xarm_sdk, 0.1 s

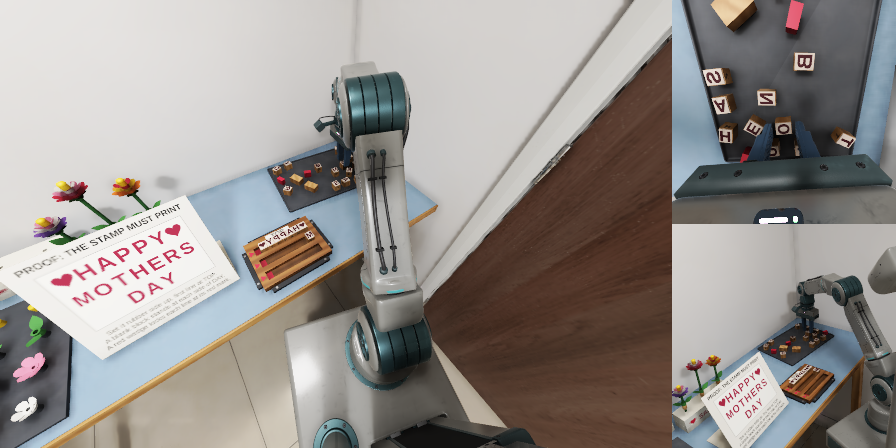R 636 -88 42, 0 1 -100, 97 24 0, 32. Camera -4 129 530, 59 -18 -79, -28 -96 0
arm.set_servo_cartesian([635.8, -88.5, 41.8, -179.9, -0.5, 104.0])
arm.set_gripper_position(246)

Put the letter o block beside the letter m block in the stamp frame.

arm.set_servo_cartesian([635.8, -88.4, 31.7, -179.9, -0.5, 104.0])
